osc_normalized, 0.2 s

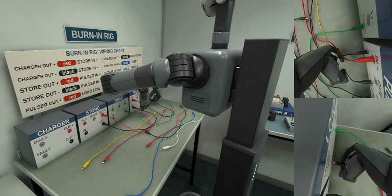R 643 -197 32, 30 43 -85, -8 -88 -48, 0, tips 17 34 107, 25 56 109, 6 45 63, -14 43 56. L 551 -39 71, 47 -64 -61, 49 -39 78, 12, tips 17 -27 108, 26 -66 109, 6 -44 75, -13 -40 67. Base. Camera -243 677 495, 69 -64 -33, -68 -73 0

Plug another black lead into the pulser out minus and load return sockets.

[0.017, 0.003, 0.004, 0.002, 0.004, -0.005, 1.00, 0.000, -0.007, 0.007, 0.000, 0.007, 0.006, 0.000, 0.000, 0.000, 0.000, 0.000, 0.000, 0.000, 0.000, 0.000, 0.000, 0.000, 0.000, 0.73, 0.000, 0.000, 0.000, 0.000, 0.000, 0.000, 0.000, 0.000, 0.000, 0.000, 0.000, 0.000, 0.000, 0.000, 0.000]
